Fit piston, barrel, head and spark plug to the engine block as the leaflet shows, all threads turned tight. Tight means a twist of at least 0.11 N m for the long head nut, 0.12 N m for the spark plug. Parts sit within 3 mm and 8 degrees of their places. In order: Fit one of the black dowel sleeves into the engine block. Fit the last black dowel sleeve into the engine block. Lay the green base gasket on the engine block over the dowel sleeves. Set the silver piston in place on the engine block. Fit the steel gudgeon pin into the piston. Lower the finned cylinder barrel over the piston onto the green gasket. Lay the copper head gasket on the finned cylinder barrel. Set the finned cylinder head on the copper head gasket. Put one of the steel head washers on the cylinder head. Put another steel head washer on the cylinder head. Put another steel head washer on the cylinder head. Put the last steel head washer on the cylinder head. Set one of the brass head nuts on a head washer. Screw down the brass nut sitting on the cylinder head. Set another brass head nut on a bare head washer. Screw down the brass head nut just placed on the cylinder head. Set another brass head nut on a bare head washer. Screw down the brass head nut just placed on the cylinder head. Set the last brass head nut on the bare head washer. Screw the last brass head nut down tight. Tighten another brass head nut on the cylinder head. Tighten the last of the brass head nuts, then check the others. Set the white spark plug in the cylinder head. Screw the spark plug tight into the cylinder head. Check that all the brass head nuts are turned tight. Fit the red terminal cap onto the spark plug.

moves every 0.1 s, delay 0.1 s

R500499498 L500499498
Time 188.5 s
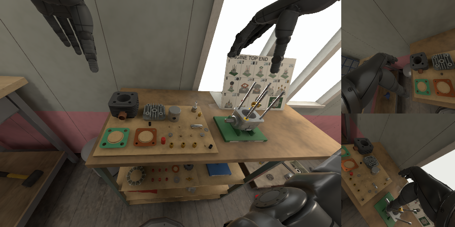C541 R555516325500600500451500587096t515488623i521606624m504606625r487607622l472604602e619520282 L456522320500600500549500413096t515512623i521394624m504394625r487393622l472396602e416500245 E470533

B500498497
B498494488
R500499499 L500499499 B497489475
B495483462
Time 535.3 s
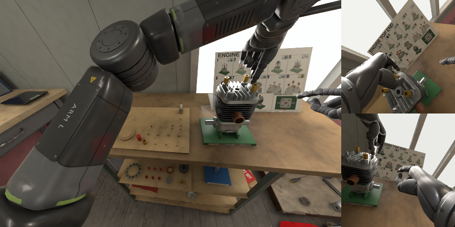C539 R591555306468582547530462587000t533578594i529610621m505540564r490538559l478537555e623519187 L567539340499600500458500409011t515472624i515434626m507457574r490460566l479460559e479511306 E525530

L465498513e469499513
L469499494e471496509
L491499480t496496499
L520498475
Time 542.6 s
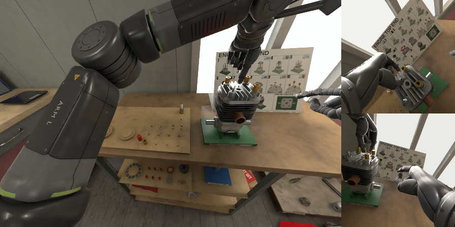C539 R591555306468583547530462587000t533578594i529610621m505540564r490538559l478537555e625519187 L559539339500600500458501409012t515473624i515434625m507457574r490460566l479460559e472510309 E525530

L520500511
L491499523
L469499520e475499511
L466498503
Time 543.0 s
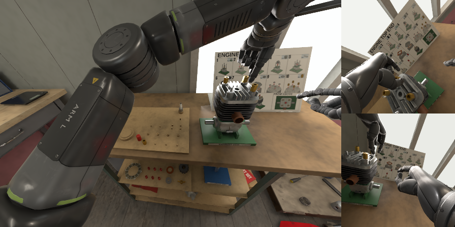C539 R591555306468582547530462587000t533578594i529610621m505540564r490538559l478537555e623519187 L564539343500600500458500409013t519474625i515434625m507457574r490460566l479460559e475511309 E525530

L477498487t494496499
L507499475
L528499479t500499500
L531500497
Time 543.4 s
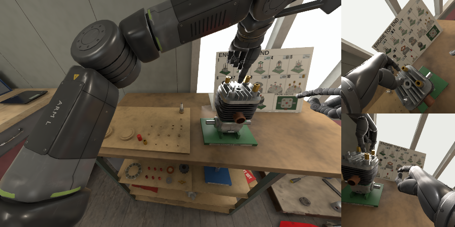C539 R591555306468583547530462587000t533578594i529610621m505540564r490538559l478537555e625519187 L560538338500600501459501409013t514472624i515432626m507457574r490460566l479460559e475510308 E525530

L519500512
L490499523
L470498520e475500511
L474498505e476498508
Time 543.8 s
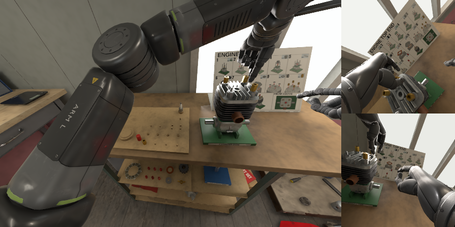C539 R591555306468582547530462587000t533578594i529610621m505540564r490538559l478537555e623519187 L564539343500600500458500409013t520473625i515434625m507457574r490460566l479460559e475511309 E525530

L488498494t492497499e491496501
L505500487
L509499491
L505500496t501500500
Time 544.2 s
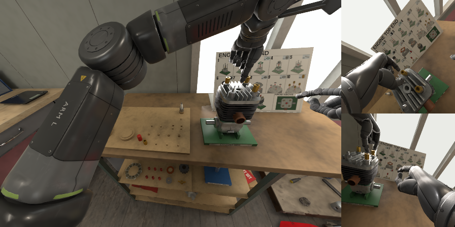C539 R591555306468582547530462587000t533578594i529610621m505540564r490538559l478537555e624519187 L561539342500600500458500409012t515472624i515434625m507457574r490460566l479460559e474511309 E525530

Lt501500500
hold
L497498499
hold
